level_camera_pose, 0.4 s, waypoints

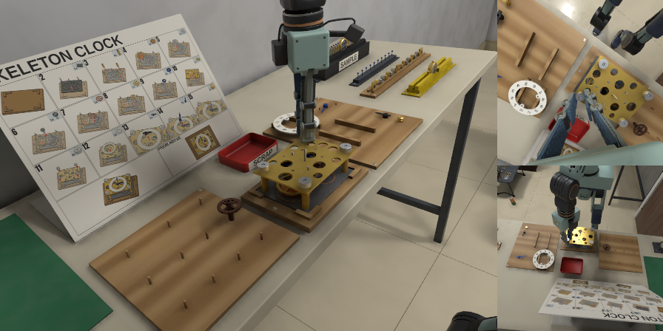R 72 323 622, 0 100 0, 12 0 -99, 19. Base. Camera 396, -6 53 84, 99 11 0
R518581405500600500512500401019 B500500500

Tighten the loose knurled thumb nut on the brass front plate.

R518581405500600500449500414012
